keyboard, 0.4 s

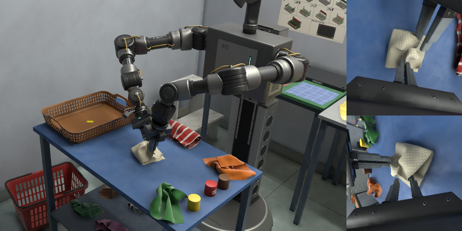R -40 901 1465, 37 71 -60, -72 62 30, 27. L -28 889 1388, -18 96 19, 86 6 51, 4. Base. Camera 947, 3 47 88, 100 -7 0

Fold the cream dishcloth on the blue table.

R> d14 f2 w10 i1 e1 L> d3 f12 w2 k1 l3 x4
